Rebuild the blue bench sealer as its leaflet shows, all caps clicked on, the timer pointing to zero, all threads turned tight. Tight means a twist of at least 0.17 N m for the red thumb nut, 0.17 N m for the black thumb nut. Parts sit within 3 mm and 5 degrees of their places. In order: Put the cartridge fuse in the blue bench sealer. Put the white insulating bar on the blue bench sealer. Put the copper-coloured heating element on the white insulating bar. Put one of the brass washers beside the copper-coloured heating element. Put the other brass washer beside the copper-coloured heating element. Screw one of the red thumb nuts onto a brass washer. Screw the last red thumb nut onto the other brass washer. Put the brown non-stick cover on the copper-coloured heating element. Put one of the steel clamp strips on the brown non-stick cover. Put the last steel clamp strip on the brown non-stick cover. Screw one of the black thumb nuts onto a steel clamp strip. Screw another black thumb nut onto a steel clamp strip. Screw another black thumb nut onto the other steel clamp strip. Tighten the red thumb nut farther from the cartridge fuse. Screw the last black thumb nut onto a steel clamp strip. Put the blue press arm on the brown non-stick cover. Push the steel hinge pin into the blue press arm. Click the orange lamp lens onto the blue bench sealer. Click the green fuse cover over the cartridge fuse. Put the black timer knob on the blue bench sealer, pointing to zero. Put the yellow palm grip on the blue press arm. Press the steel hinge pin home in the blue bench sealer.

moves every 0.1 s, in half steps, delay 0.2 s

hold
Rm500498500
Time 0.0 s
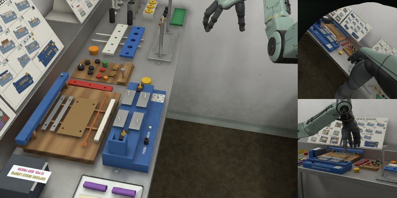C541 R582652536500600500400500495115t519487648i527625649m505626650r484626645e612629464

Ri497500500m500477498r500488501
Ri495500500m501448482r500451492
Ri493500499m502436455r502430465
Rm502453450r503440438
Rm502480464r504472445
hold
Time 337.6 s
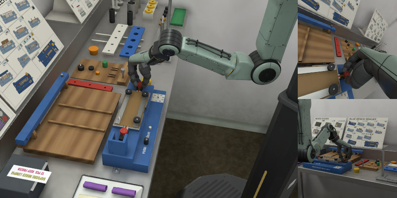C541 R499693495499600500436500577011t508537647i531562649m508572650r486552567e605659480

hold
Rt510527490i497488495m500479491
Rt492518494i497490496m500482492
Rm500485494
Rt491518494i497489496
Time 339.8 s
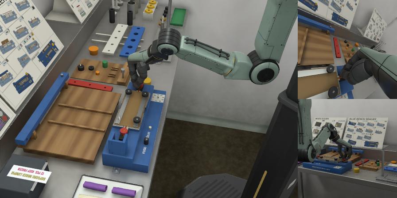C541 R498692496499600500438499578000t531546647i532559650m508568652r486552567e604659480

Rt489483501i500521501m500512499r500497509
Rt487481502i499514500m500513498r500499507
Rt488487501i500507500m500507499
Rt496497501m500502500
Rt500502500
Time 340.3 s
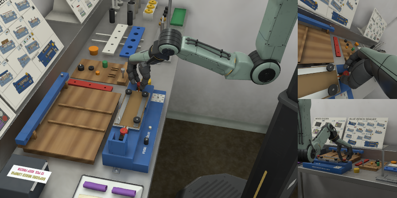C541 R500692496500600500438500578031t522531648i531580650m508581650r486548578e605659480

Rt503504500i500501500
hold
hold
hold
R500498500
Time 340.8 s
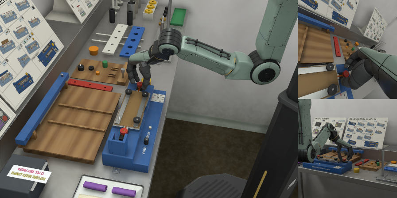C541 R500692496500600500437500578035t519528649i531583650m508583650r486548580e605659480

R500486500
R502472500
R507466505
R507470511500498500500
R494480519500488500500
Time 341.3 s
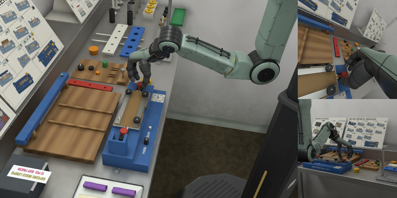C541 R500690496500600500437500578035t519529649i531583650m508583650r486548580e604659480

R477492525500476500500
R465496528500468500500
R461496531500466500500
R461494533500466500500
R463494532500466502500
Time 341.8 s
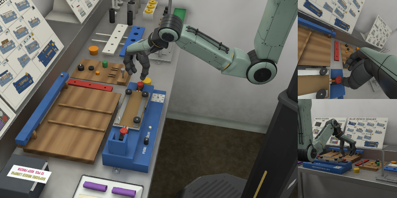C541 R497685501500600499426501567035t519529649i531583650m508583650r486548580e602659480

R463492532500466502500
R461492533500466502500
R461492533500466502500
R463492532500466500500
R463492532500466500500
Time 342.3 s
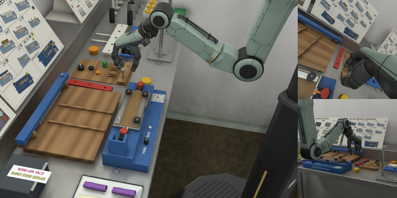C541 R487683509501600499409501542035t519529649i531583650m508583650r486548580e592658483

R463492532500466502500
R463492532500466502500
R462492535500466500500
R462492535500468500500
R463492532500468502500
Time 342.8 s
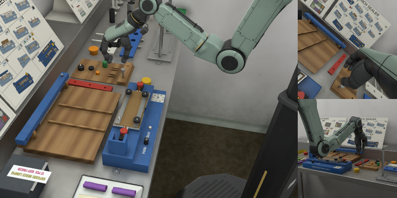C541 R476681519500600500400500506035t519529649i531583650m508583650r486548580e579655491

R463492532500466502500
R463490532500466500500
R463490532500466500500
R461492533500466500500
R461492533500466500500
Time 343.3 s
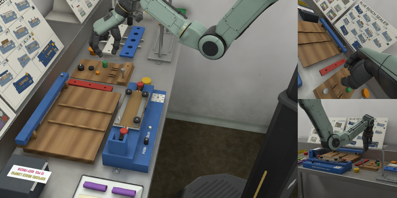C541 R465679529500600500404500473035t519529649i531583650m508583650r486548580e564648502

R463492532500466502500
R463492532500466502500
R463492532500468500500
R465492530500470500500
R469494526500472500500
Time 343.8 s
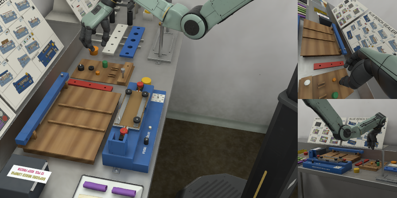C541 R455677538500600500418500443035t519529649i531583650m508583650r486548580e548635515

R472496523500476502500
R478496521500480502500
R480496518500482500500
R483496514500484500500
hold
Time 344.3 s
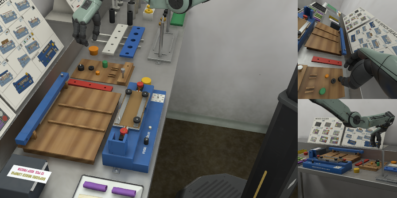C541 R447676545500600500434500425035t519529649i531583650m508583650r486548580e534616525

hold
hold
hold
R500502500
R498512500e500512500
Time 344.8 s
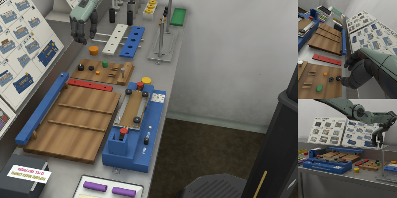C541 R445675547500600500441500419035t519529649i531583650m508583650r486548580e530607528

R498526500e500528500
R500540500e500542500
R500550500e500544500
R500558500e498542502
R500550502e500542500
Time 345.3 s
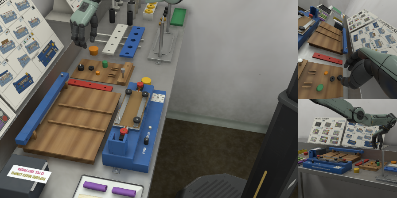C541 R444681547500600500441500419035t519529649i531583650m508583650r486548580e530612528

R500542502e502544500
R500542500e502544500
R500544498e502544498
R500536500e502546498
R500524500e504544498
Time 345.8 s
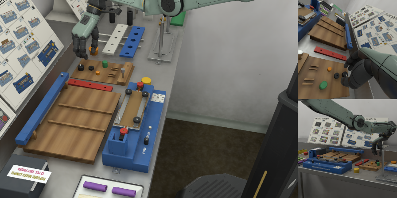C541 R445695547500600500441500419035t519529649i531583650m508583650r486548580e529624529

R500510500
hold
hold
hold
hold
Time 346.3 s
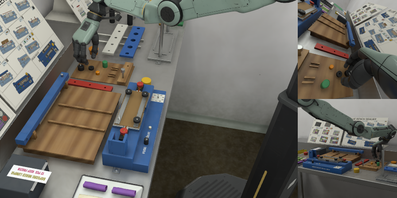C541 R444700547500600500441500419035t519529649i531583650m508583650r486548580e530632528

R506516497
R511532495
R511536493
R507532495
R504526498
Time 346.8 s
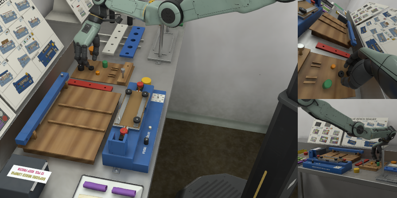C541 R446704546500600500441500419035t519529649i531583650m508583650r486548580e531634528

R500518500
R500510500
hold
hold
hold
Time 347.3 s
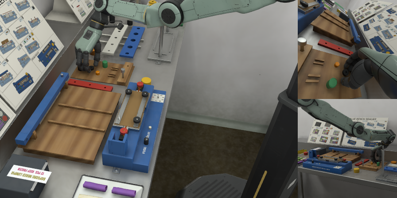C541 R447709546500600500441500419035t519529649i531583650m508583650r486548580e531634528

R500502500t500502500i500498500m500498500
Rt500505500i500495500m500495500
Rt500506500i500495500m500494500
Rt500506500i500494500m500494500
Rt500507500i500494500m500494500
Rt500507500i500494500m500494500
